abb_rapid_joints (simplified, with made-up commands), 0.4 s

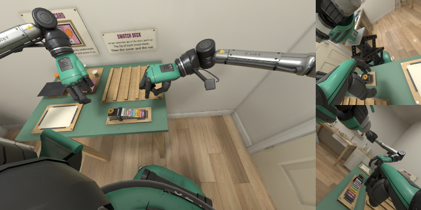R joints 101 14 -105 87 -15 49 90, 360 181 930, -27 43 -86, -48 72 51, 0, tips 21 44 80, 17 48 125, 6 44 74, -10 40 66, -22 39 60. L joints 102 99 -92 111 -57 108 65, 286 408 931, 0 0 -100, 67 74 0, 51, tips 15 -14 125, 24 -79 126, 6 -79 125, -10 -40 66, -21 -39 60. Torso joints 208. Base. Head 23 47. Camera 144 31 1244, 50 26 -82, 38 -92 -7
T_ROB_R: MoveAbsJ [101.4,13.9,-104.6,86.6,-15.3,48.6,90.0], v10, fine, tool0;
T_ROB_R: g_MoveTo 0.0;
T_ROB_R: Set_thumb [21.0,43.8,80.3];
T_ROB_R: Set_index [17.2,47.9,124.6];
T_ROB_R: Set_middle [5.8,43.7,74.4];
T_ROB_R: Set_ring [-10.2,40.0,66.1];
T_ROB_R: Set_little [-22.4,39.0,59.8];
T_ROB_L: MoveAbsJ [102.2,99.4,-91.6,111.4,-56.9,108.3,65.5], v10, fine, tool0;
T_ROB_L: g_MoveTo 50.7;
T_ROB_L: Set_thumb [15.5,-13.7,124.8];
T_ROB_L: Set_index [24.0,-79.5,125.5];
T_ROB_L: Set_middle [6.0,-79.3,125.3];
T_ROB_L: Set_ring [-9.6,-40.2,65.7];
T_ROB_L: Set_little [-21.1,-38.9,59.5];
Set_torso [207.6];
Set_base [0.0,0.0,0.0];
Set_head [22.7,46.7];

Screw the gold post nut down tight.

T_ROB_R: MoveAbsJ [101.5,14.1,-104.6,86.5,-15.2,49.2,90.1], v10, fine, tool0;
T_ROB_R: Set_thumb [20.9,43.7,80.6];
T_ROB_R: Set_index [16.6,48.3,124.5];
T_ROB_R: Set_middle [5.8,43.7,74.3];
T_ROB_R: Set_ring [-10.4,40.1,65.8];
T_ROB_R: Set_little [-22.7,38.3,59.2];
T_ROB_L: MoveAbsJ [102.1,99.8,-91.4,111.1,-56.8,108.0,65.9], v10, fine, tool0;
T_ROB_L: g_MoveTo 51.3;
T_ROB_L: Set_thumb [15.3,-13.8,124.8];
T_ROB_L: Set_index [24.0,-79.7,125.5];
T_ROB_L: Set_middle [6.0,-79.5,125.3];
T_ROB_L: Set_ring [-9.7,-40.3,64.9];
T_ROB_L: Set_little [-20.9,-38.9,59.7];
Set_base [0.1,0.1,0.0];
